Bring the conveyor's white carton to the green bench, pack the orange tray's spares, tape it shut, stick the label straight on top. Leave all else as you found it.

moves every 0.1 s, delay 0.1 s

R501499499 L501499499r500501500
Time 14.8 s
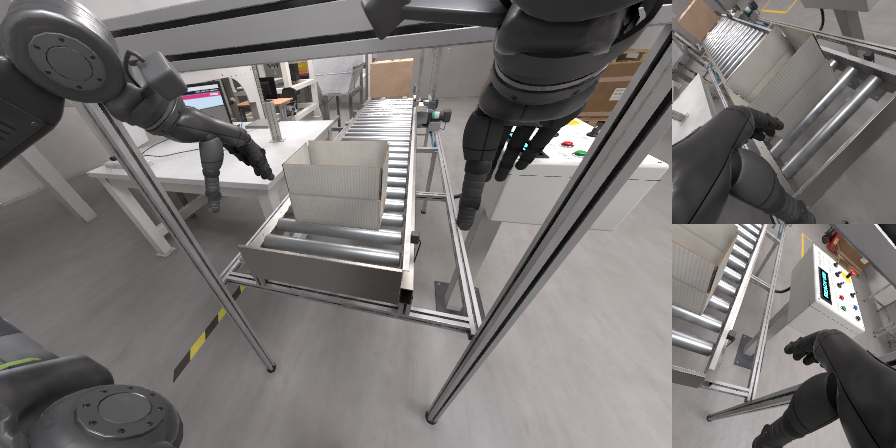C537 R538537310500600500552500586096t515488623i521606624m504606625r487607622l472604602e590509246 L456544336500600500449500414096t515512623i521394624m504394625r487393622l472396602e380528284 E531530

L504500503502499499500t500494501i500506501m500506500r500506500l500504502
L509502510506497498500t500489501i500511501m500512500r500512500l500509504
L515505519510494496500t500488501i500512501m500512500r500512500
L519507526513493494500t500487500i500512500m500512500r500512500
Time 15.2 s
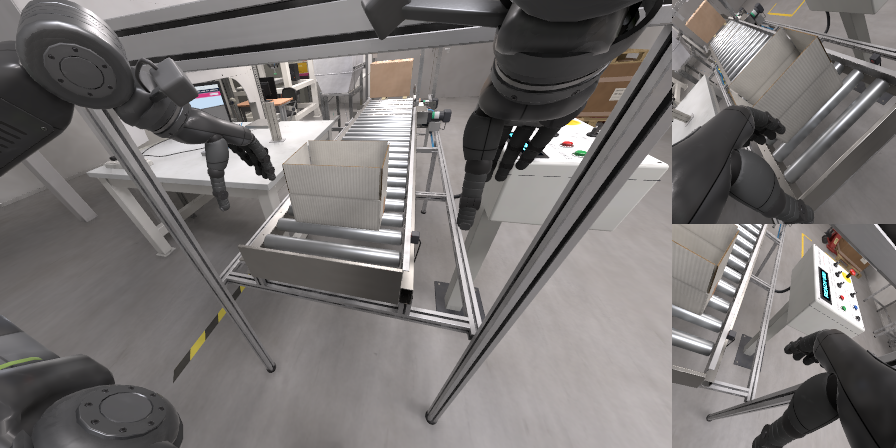C537 R538537310500600500552500586096t515488623i521606624m504606625r487607622l472604602e590509246 L459545341503600506452507413082t515502624i521405626m504404625r487404622l472403606e380528285 E531530

L522509530515491493500t500488500i500511500m500512500r500512500l501505503
L523509532516491493500t500488500i500511500m500512500r500512500l501510503
L523509531516491493500t500494500i500501500m500501500r500505500l501510503
L524508531516491493500t501482498i500508499m500504499r500504500l500509501
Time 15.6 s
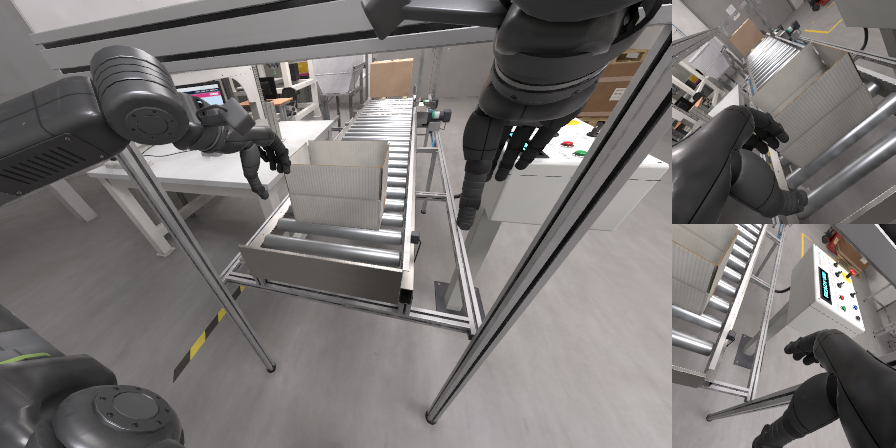C537 R538537310500600500552500586096t515488623i521606624m504606625r487607622l472604602e590509246 L468549354509596526464528411056t515488624i521417626m504417625r488418622l473413609e383524287 E531530

L526508533515493494500t500498500i500504500m500504500
L529507536513495495500t500490499i500508500m500506500
L531506539511498496500t499506500i500499500m500502500r500501500
L533504541509499496500t500504500i500499500r500501500
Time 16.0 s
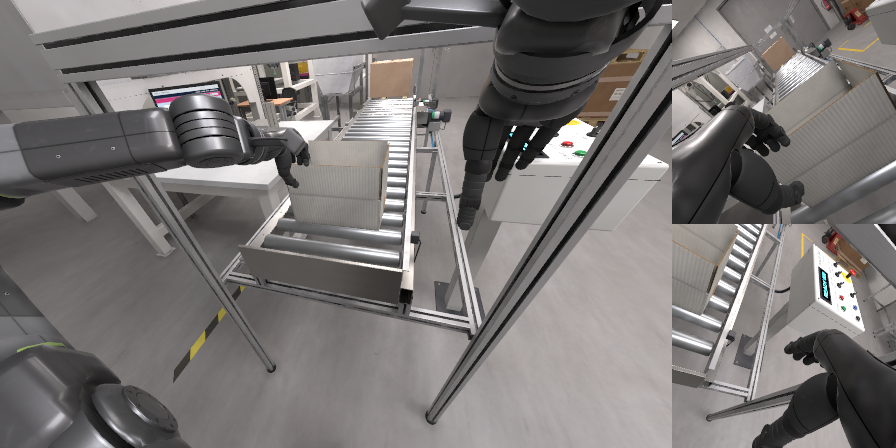C537 R538537310500600500552500586096t515488623i521606624m504606625r487607622l472604602e590509246 L477552366512590541472543414043t515480624i521423625m504421625r488419622l472418609e390518292 E531530

L531503537508500497500
R500499498 L526502531506500497500
L517501520505500498500
hold
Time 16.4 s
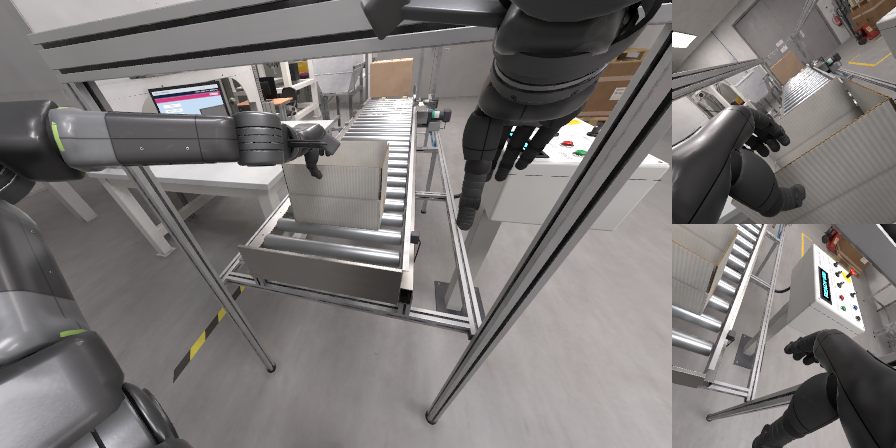C537 R538537310500600500552500586096t515488623i521606624m504606625r487607622l472604602e589509246 L488553380515586549474551418049t515485624i521421625m504420625r488420622l472418609e402512302 E531530

L502498501
hold
hold
hold
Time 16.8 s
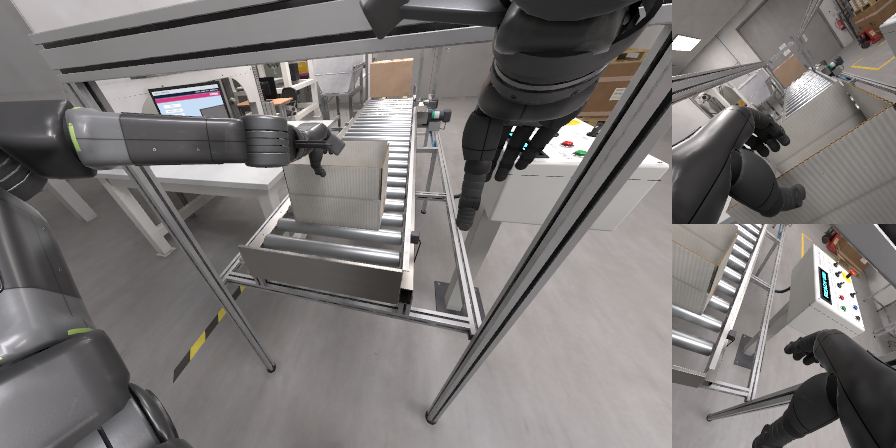C537 R538537310500600500551500586096t515488623i521606624m504606625r487607622l472604602e590509246 L489553382516585551475553419049t515485624i521421625m504420625r488420622l472418609e404512304 E531530

hold
L500497498
hold
hold
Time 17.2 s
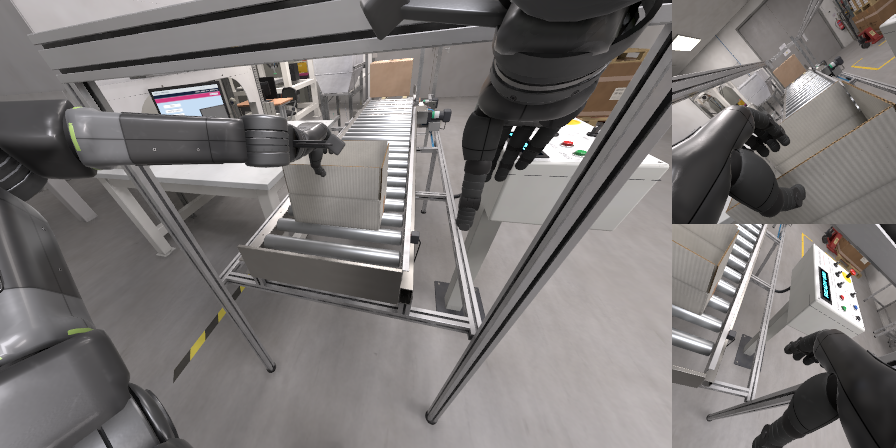C537 R538537310500600500551500586096t515488623i521606624m504606625r487607622l472604602e590509246 L489553382516585551475553419049t515485624i521421625m504420625r488420622l472418609e404512304 E531530

hold
L501501499499500500500
L502512499495500502500
L502525500491499503500
L503534501489498504500
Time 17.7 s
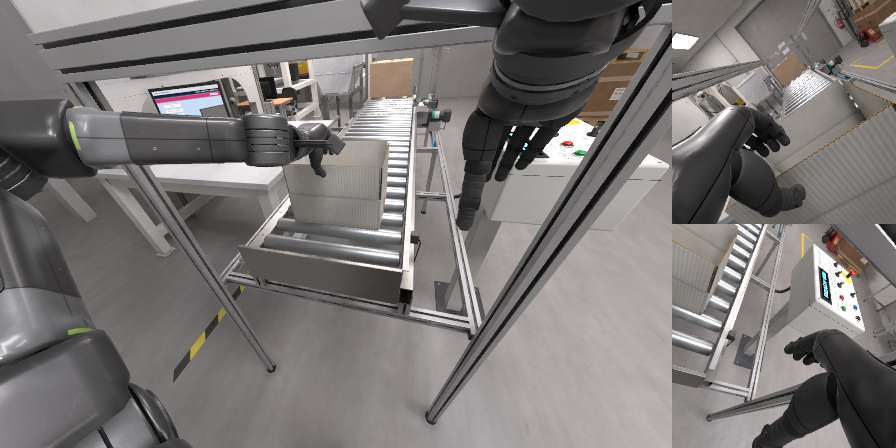C537 R538537310500600500551500586096t515488623i521606624m504606625r487607622l472604602e590509246 L489555382515586549474551418049t515485624i521421625m504420625r488420622l472418609e405511304 E531530

L502534502489498503500
L502521501493499502500
L501508499497500501500
L500499498
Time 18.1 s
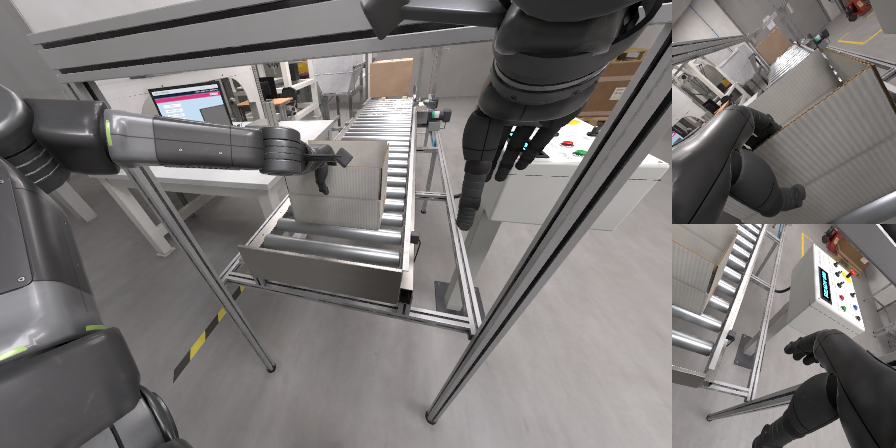C537 R538537310500600500552500586096t515488623i521606624m504606625r487607622l472604602e589509246 L490568382511592537474538411049t515485624i521421625m504420625r488420622l472418609e410511308 E531530

hold
L500498499500500500500
hold
hold
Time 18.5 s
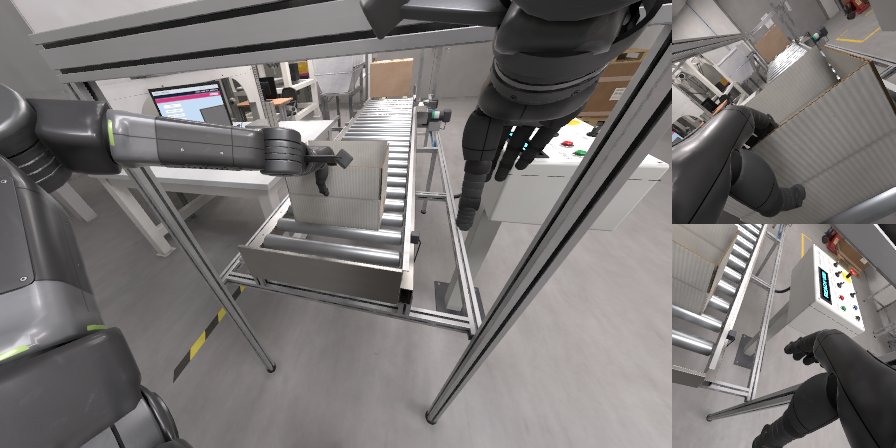C537 R538537310500600500551500586096t515488623i521606624m504606625r487607622l472604602e590509246 L490568382511593536474538411049t515485624i521421625m504420625r488420622l472418609e410511308 E531530

Lt500495500i500505500m500504500r500505500l500505500
hold
Li500505500m500504500r500505500l500505500
Lt500496500i500505500m500504500r500505500l500505500
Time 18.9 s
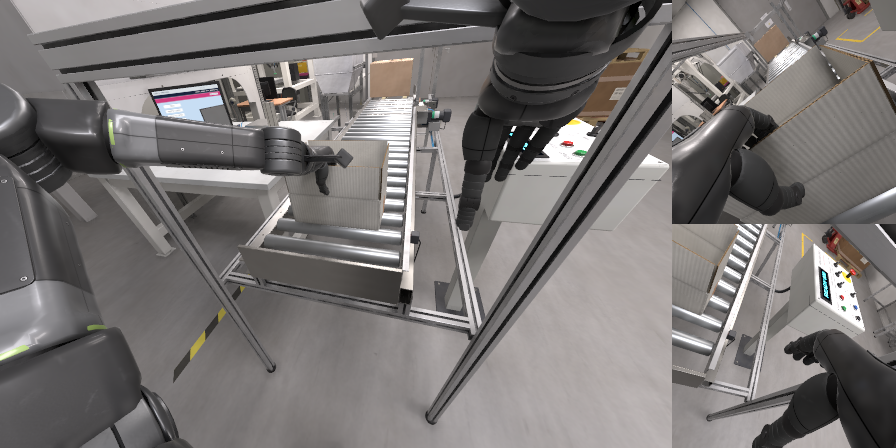C537 R538537310500600500551500586096t515488623i521606624m504606625r487607622l472604602e590509246 L490568382510593536474538411042t515481624i521425625m504424625r488424622l472422609e410511308 E531530

Li500505500m500504500r500505500l500505500
Lt500497500i500505500m500504500r500505500l500505500
Lt500497500i500505500m500504500r500505500l500505500
Lt500497500i500505500m500504500r500505500l500505500
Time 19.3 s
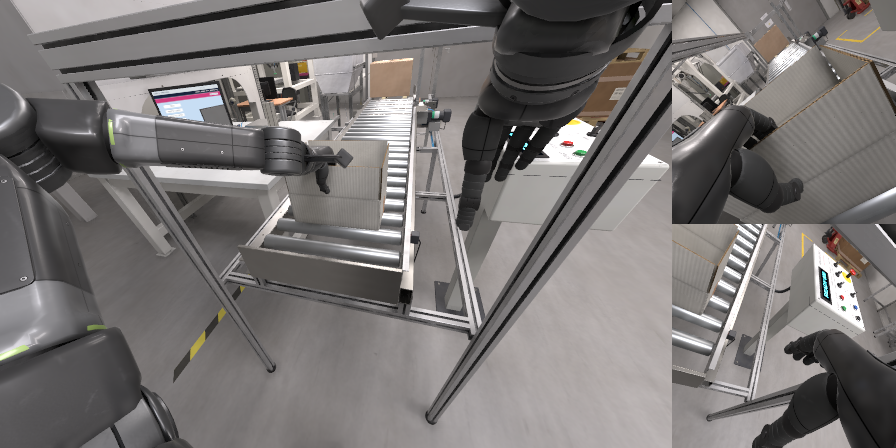C537 R538537310500600500551500586096t515488623i521606624m504606625r487607622l472604602e590509246 L490568382510593536474538411034t515478624i521431625m504428625r488430622l472428609e410511308 E531530

Lt499497500i500505500m500504500r500505500l500505500
Lt499496500i500506500m500504500r500505500l500505500
Lt500496500i500506500m500504500r500505500l500505500
Lt500496500i500506500m500504500r500505500l500505500
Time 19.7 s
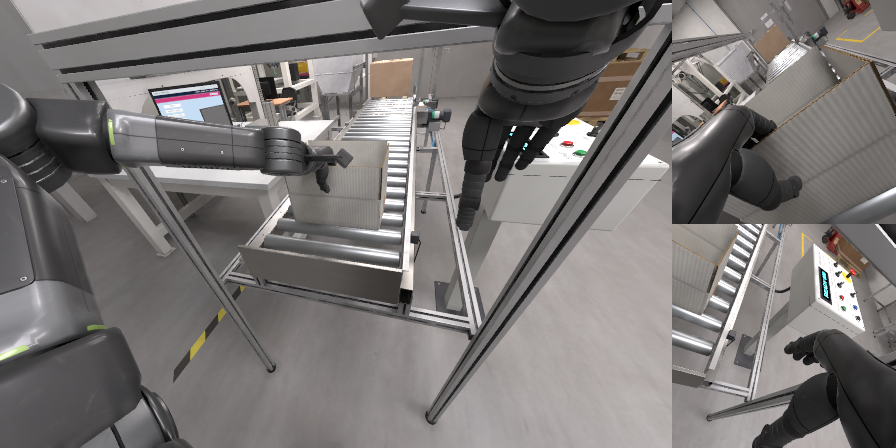C537 R538537310500600500551500586096t515488623i521606624m504606625r487607622l472604602e590509246 L490568382511593536474538411025t515475624i521437626m504433625r488436622l472434609e410511308 E531530

Lt500496500i500506499m500504500r500505500l501500500
Lt500496500i500506499m500504500r500505500
Lt500496500i500501500m500504500r500505500l500498500
Lt500496500i500499500m500504500r500505500
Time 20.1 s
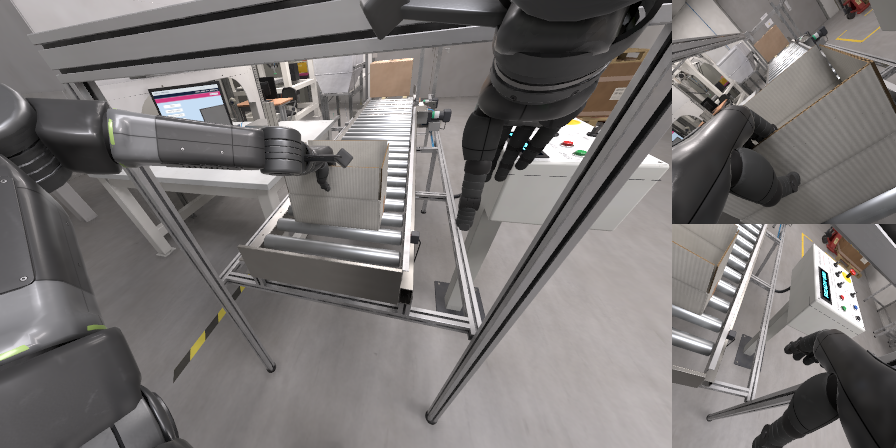C537 R538537310500600500551500586096t515488623i521606624m504606625r487607622l472604602e589509246 L490568382510593536474538411012t515469624i521445625m504439625r488443622l473436609e410511308 E531530

Lt500496500m500504500r500505500
Lt500496500i500499500m500504500r500501500
Lt500496500m500504500
Lt500495500m500504500
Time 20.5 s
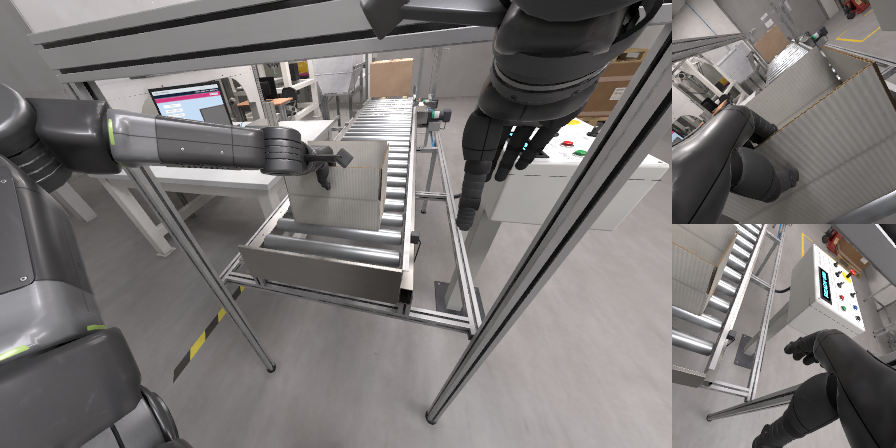C537 R538537310500600500551500586096t515488623i521606624m504606625r487607622l472604602e589509246 L490568382510593536474538411007t515465624i521443625m504443625r487446622l472435609e410511308 E531530

Lt500501500m500504500
Lt500499499m500499500r500502499
L500495497501500500500t501485494i500507497m500502498r500503499l500501500
L499489493504500499500t503471487i499515494m500506496r501505498l500502500
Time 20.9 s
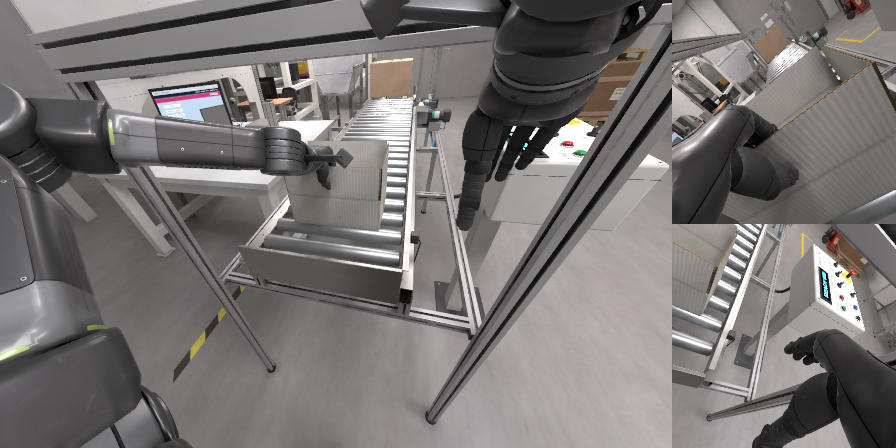C537 R538537310500600500551500586096t515488623i521606624m504606625r487607622l472604602e589509246 L490568382510593536474538411002t515462624i521445625m504446625r487446622l472436609e410511308 E531530

L497480487507500498500t505464481i499518492m500510495r501506497
L496473482509500497500m501510495r501506497l501502500
L494468476509500497500t504468482i497518491l501502500
L491465467506500498500t502467482l500502500
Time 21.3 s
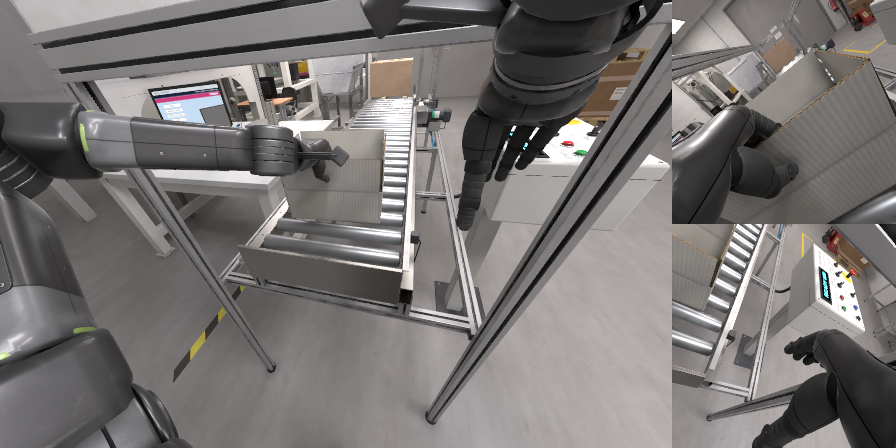C537 R538537309500600500551500586096t515488623i521606624m504606625r487607622l472604602e590509246 L488560378513589544475546415000t518460623i527447624m504447624r488447621l473438609e406511305 E531530

L489464460504500499500t502468482l500502499
L488464457t503469483i501519491r500502499
L489468460502500500500
L491473466t502470483i503521490m500506496
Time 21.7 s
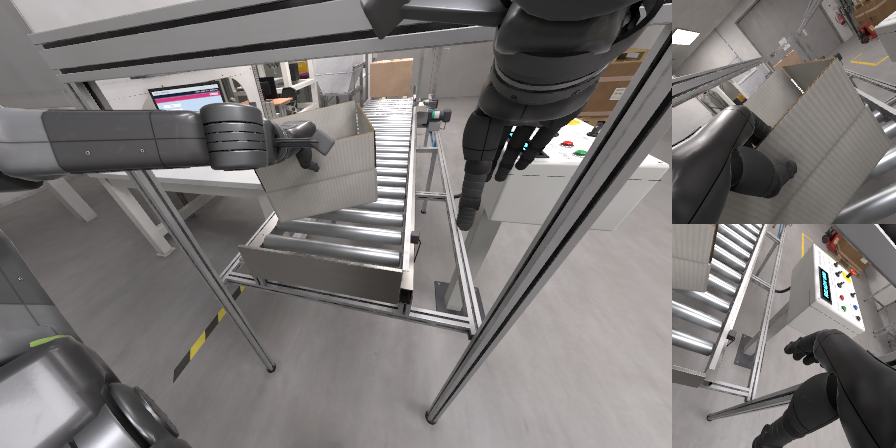C537 R538537310500600500551500586096t515488623i521606624m504606625r487607622l472604602e590509246 L484547363515586549476551417000t517458623i517444624m505449624r488451619l473440608e397512296 E531530

L494481476
L498490488
L500496496
Lt500470484m500508496r501503499
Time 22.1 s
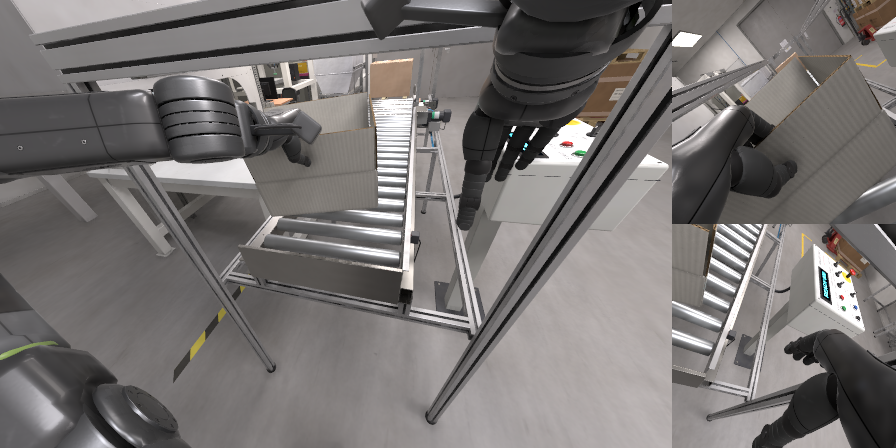C537 R538537310500600500552500586096t515488623i521606624m504606625r487607622l472604602e590509246 L482541356515586549476551418000t517458622i520444625m504447624r488449620l473440608e393512290 E531530

L500498499501500500500
hold
hold
hold
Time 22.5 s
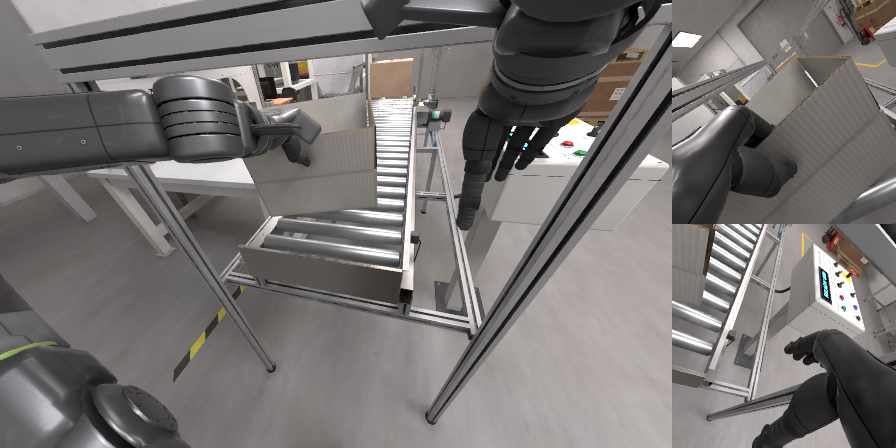C537 R538537310500600500551500586096t515488623i521606624m504606625r487607622l472604602e590509246 L482541356515586549476551418000t517458623i520444625m504447624r488450620l473440608e392512290 E531530

B494500504
B483501510
L499497496t499471484r500504498 B471502518
B460502524
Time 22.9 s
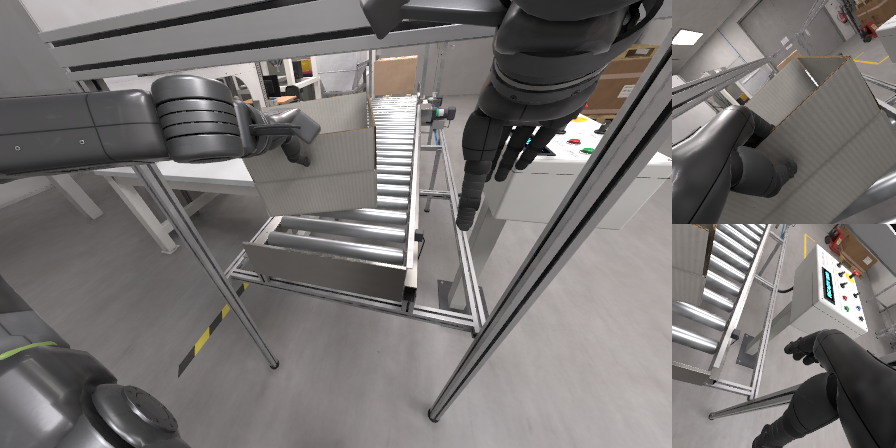C538 R538538309500600499551501586096t515488623i521606624m504606625r487607622l472604602e589508245 L481541355514586549476551417000t517458623i520444625m504447624r488450620l473440608e392512290 E531530

B450502530
B442503535
B437503538
L501499499501500500500 B434502540
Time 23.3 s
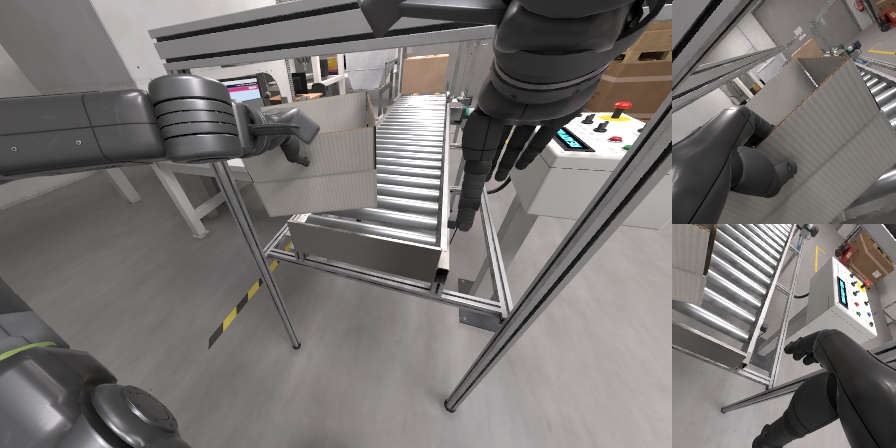C537 R538537309500600500551500586096t515488623i521606624m504606625r487607622l472604602e592508247 L482541355515586549476551418000t517458623i520444625m504448624r488450620l473440608e395512294 E531530

B433502541
Lt498471484m501507497r501504498 B435502539
B438503537
B445503533
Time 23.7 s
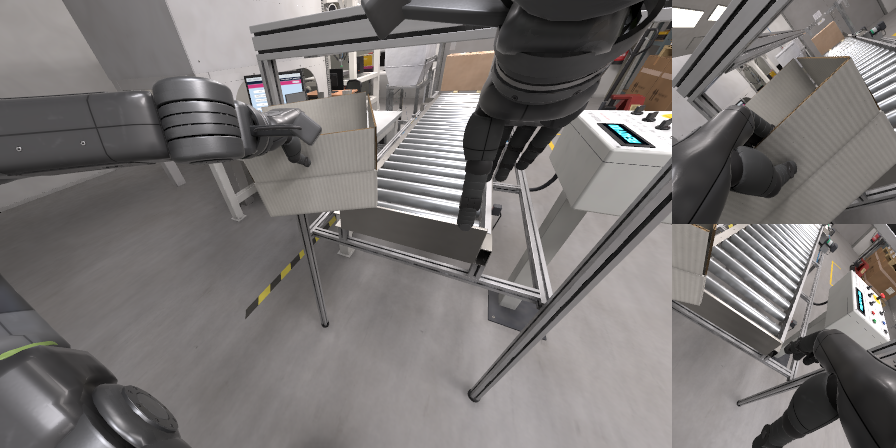C537 R538537310500600500552500586096t515488623i521606624m504606625r487607622l472604602e593509247 L482541356515586549476552418000t517458623i520444625m504447624r488450620l473440608e396512294 E531530

L501498500 B455502528
B464501522
B476501515
B488501507
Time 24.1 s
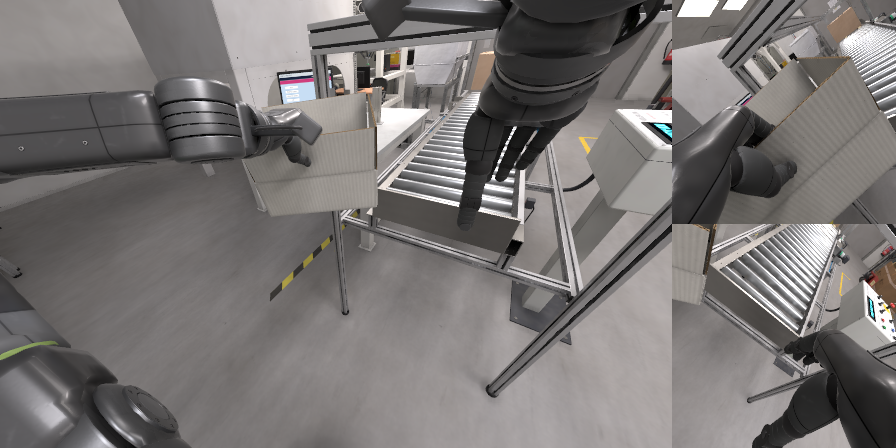C537 R538537310500600500552500586096t515488623i521606624m504606625r487607622l472604602e592509247 L483541356515586550476552418000t517458623i520444625m504448624r488450620l473440608e395512293 E531530

Lt497472485
hold
hold
hold
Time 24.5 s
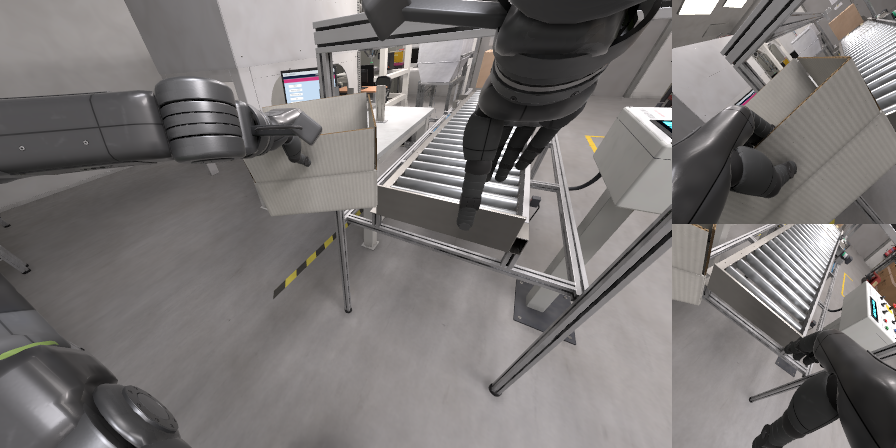C538 R538537310500600500552500586096t515488623i521606624m504606625r487607622l472604602e589509245 L482541356515586549476551418000t516458623i520444625m504447624r488450620l473440608e392512290 E531530

hold
hold
Lt496472485r501505497
hold
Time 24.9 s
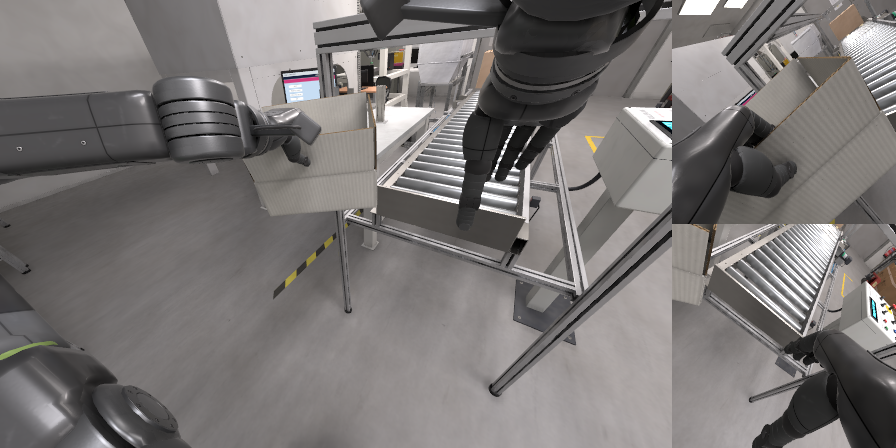C537 R538537310500600500551500586096t515488623i521606624m504606625r487607622l472604602e590509246 L482541356515586549476552418000t516458623i520444625m504448624r488450620l473440608e392512290 E531530

hold
hold
hold
R500496498 L500496498
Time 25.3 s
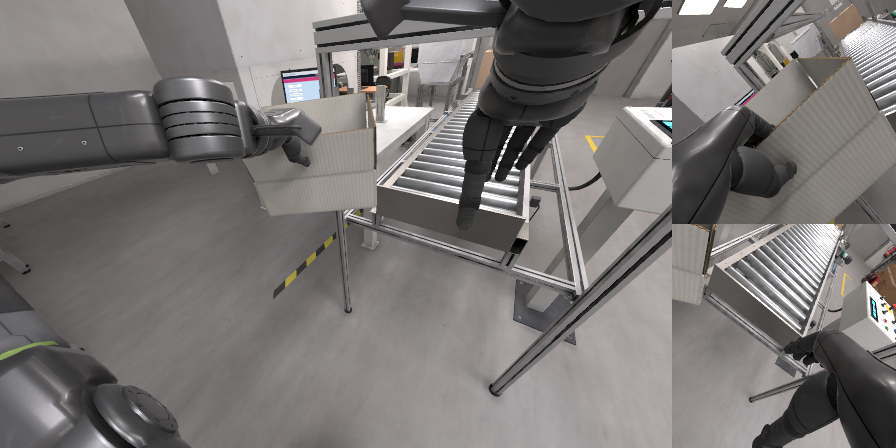C537 R538537310500600500551500586096t515488623i521606624m504606625r487607622l472604602e590509246 L482541356515586549476552418000t516458623i520444625m504448624r488451620l473440608e392512290 E531530

R500491497e498494499 L500490497e499493498
R499484497e497487497 L500483497e499484496
R499478496501500500500e496481496 L499477496e499476495
R500475497e495478495 L499474497501500500500e500473495
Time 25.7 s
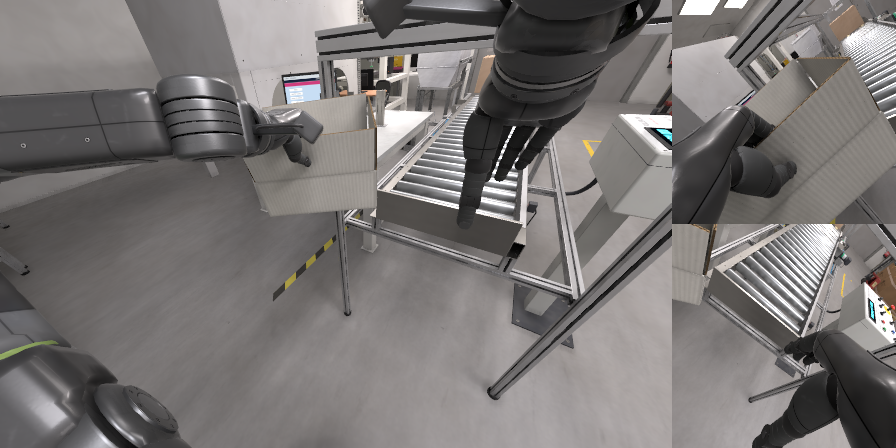C537 R539537311500600500552500586096t515488623i521606624m504606625r487607622l472604602e590510247 L483540357515586550476552418000t516458623i520444625m504448624r488451620l473440608e393513291 E531530

R500471498e494476495 L500469498e500471494
R501473499e494477496 L501472499501500500500e501472496
R501476499e495478496 L501475499e500473496
R501478499e496478496 L501477499t495472485m501506497e500474497
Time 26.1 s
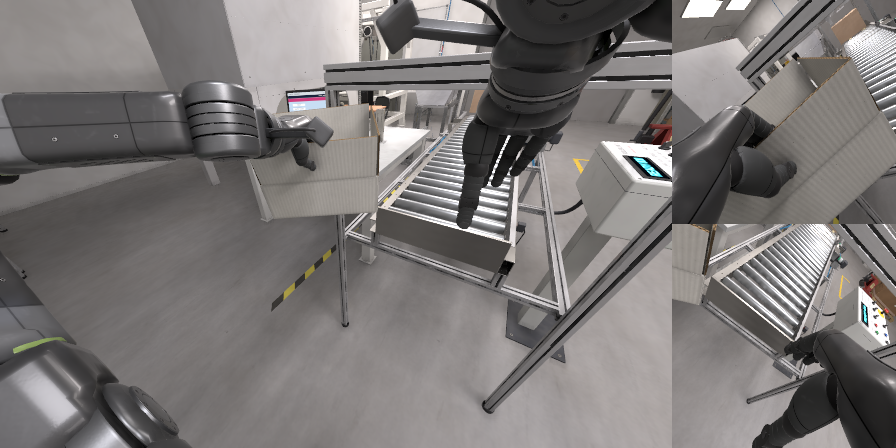C534 R542537316500600500552500586096t515488623i521606624m504606625r487607622l472604602e591511250 L486540362515585550476552418000t516458623i520444625m504448624r488451620l473440608e397512295 E531530

R501479499e496478496 L501478499e500475497
R501478499e496478497 L501476498e500475497
R501478499e496479497 L500478498e500476498
R501476499e496478497 L501476499e500475498
